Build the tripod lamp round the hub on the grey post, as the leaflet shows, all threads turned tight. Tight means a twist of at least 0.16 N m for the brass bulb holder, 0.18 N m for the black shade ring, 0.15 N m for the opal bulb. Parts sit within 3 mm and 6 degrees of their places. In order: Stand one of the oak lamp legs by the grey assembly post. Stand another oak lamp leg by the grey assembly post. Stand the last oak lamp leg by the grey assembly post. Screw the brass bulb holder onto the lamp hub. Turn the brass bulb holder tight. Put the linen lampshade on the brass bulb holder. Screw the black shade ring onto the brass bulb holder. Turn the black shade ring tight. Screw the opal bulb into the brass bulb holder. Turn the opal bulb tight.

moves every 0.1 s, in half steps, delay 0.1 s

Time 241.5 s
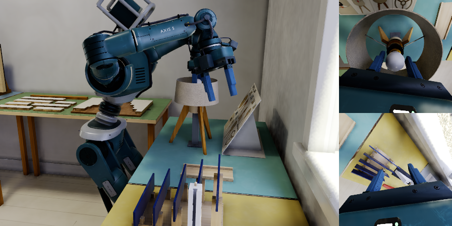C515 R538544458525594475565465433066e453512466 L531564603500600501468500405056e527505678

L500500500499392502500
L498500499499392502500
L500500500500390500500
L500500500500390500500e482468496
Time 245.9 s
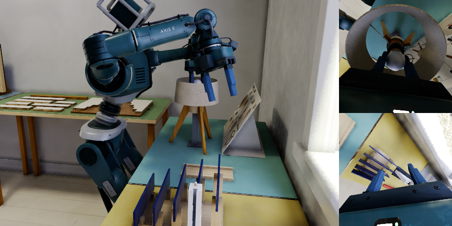C515 R538544458525594475565465433066e453513466 L531565603500600499596500528044e534527677

hold
hold
L500502500501500498512
hold
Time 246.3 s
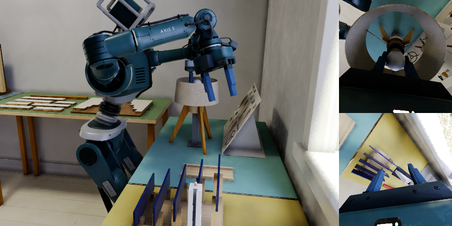C515 R538544458525594475565465433066e453513466 L531565603500600499598500518044e534527677

L500502500500500500500
L500500500
L500500500500476500500
L500500500500432500500
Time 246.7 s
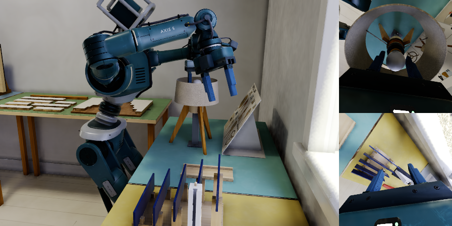C515 R538544458525594475565465433066e453513466 L531565603500600500598500520056e534527677

L500500500500402500500e496482505
L500498500500394500500
L500498500497392501500
L500500500497392501500
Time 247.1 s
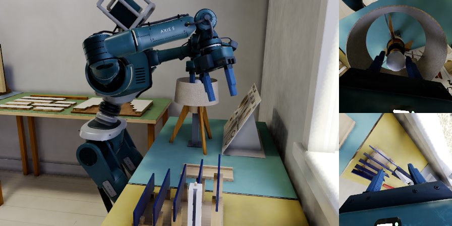C515 R538544458525594475565465433066e453513466 L531565603500600500551500586056e533524677

L500500500500392500500e495478502
L500500500500392500500
L500500500497394501500
L500500500497394501500
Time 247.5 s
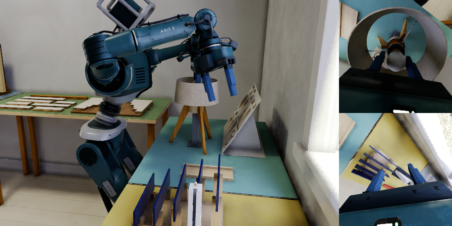C515 R538544458525594475565465433066e453513466 L531565603501600500482500598056e533520677

L500500500499392502500e493478502
L500500500500392500500
L500498500500392500500
L500500500499392502500
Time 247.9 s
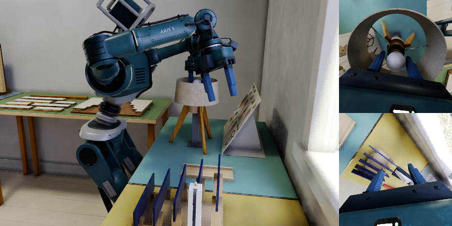C515 R538544458525594475565465433066e453513466 L531565603500600500411500545056e531515678

L500500500498392499500e493478502
L500500500498394499500
L500500500499394502500
L500500500499392502500e492480499
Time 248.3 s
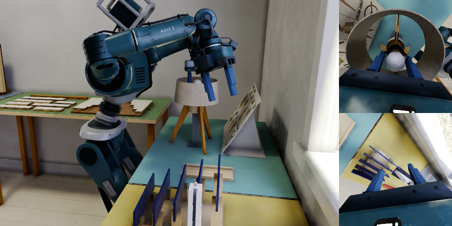C515 R538544458525594475565465433066e453512466 L531565603500600500406500466056e530512678

L500500500500392500500
L500500500500394500500
L500500500500394500500e489474500
L500500500498392499500
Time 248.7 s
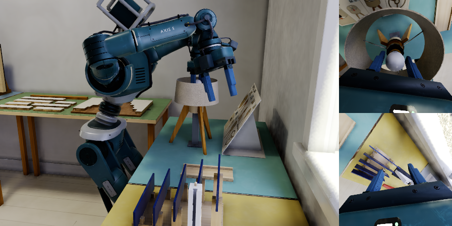C515 R538544458525594475565465433066e453513466 L531565603500600500461500408056e527506678

L500498500498392499500
L500498500499392502500
L500500500499418502500e489478496
L500500500500462500500
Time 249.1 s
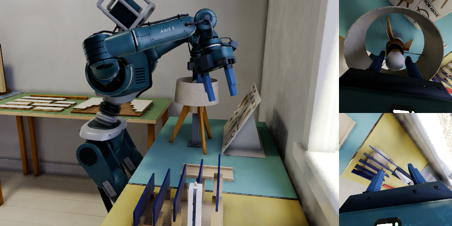C515 R538544458525594475565465433066e453513466 L531565603499600500534500406056e525502678

L500500500500490500500
hold
hold
L500500500500502500482
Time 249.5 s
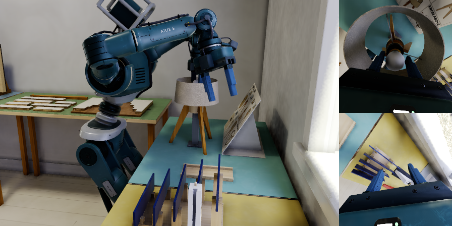C515 R538544458525594475565465433066e453513466 L531565603499600500538500408056e525501678

hold
hold
hold
hold
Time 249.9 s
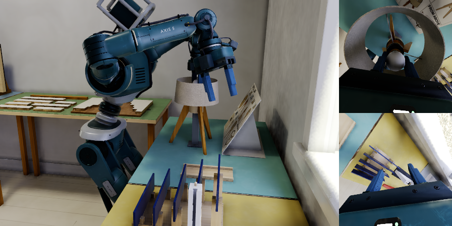C515 R538544458525594475565465433066e453513466 L531565603499600500538500407044e525501678

L500500500500500500494
L500500500500522500500
L500500500501562498500
L500500500501590498500
L500500500500600500500
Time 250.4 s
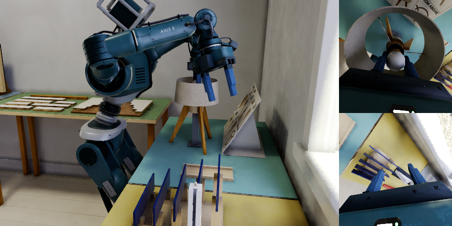C515 R538544458525594475565465433066e453513466 L531565603500600500507500400044e526503678

L500500500500602500500
L500500500501600498500e508518501
L501500498501600498500
L503500499501600498500
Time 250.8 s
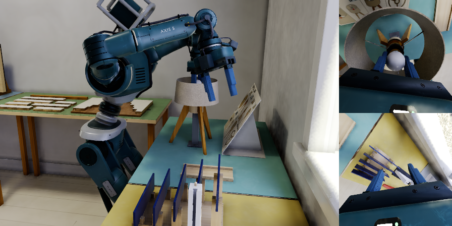C515 R538544458525594475565465433066e453513466 L531565603499600500429500430044e528509678

L502500501501600498500
L502500501501602498500e505514498
L502502501501602496500
L502502501501600496500
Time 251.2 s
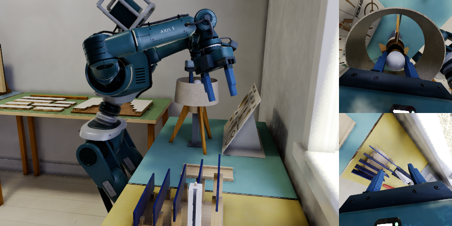C515 R537544458525594475565465433066e453513466 L531565603499600500400499499044e530513678

L502502501501600496500
L503502499501600498500
L501502498501600498500e505512498
L501502498499602497500
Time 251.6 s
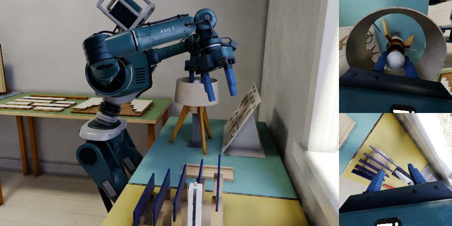C515 R538544458525594475565465433066e453513466 L531565603499600501421499561044e531517678

L501502498499602497500
L501502498499600497500
L501502498498600499500
L501502498500600500500e503512499
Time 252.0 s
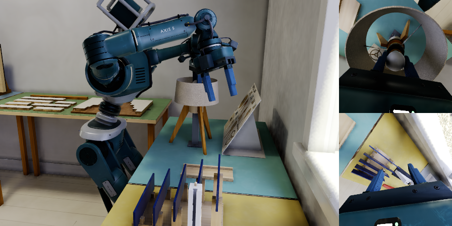C515 R538544458525594475565465433066e453512466 L531565603500600500485500599044e532520678

L501502498500600500500
L499502497500602500500
L501502498500594500500
L501502498500576500500
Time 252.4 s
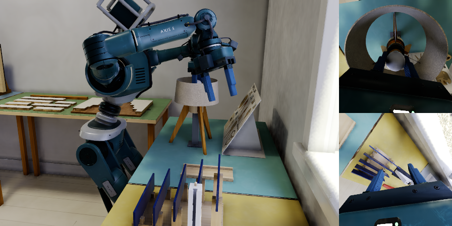C515 R538544458525594475565465433066e453513466 L532566603500600500562500578045e534525677

L498502499500566500500
L498500499500564500500e501502498
L500500500500550500500
L500500500501526498500
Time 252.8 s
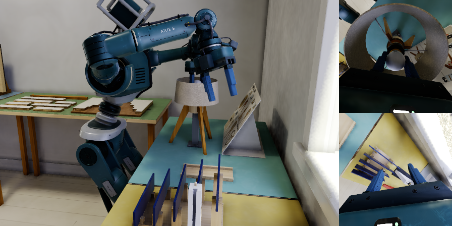C515 R538544458525594475565465433066e453513466 L531566603500600500588501547045e534526677

hold
hold
hold
L500500500500504500500
L500500500500518500500
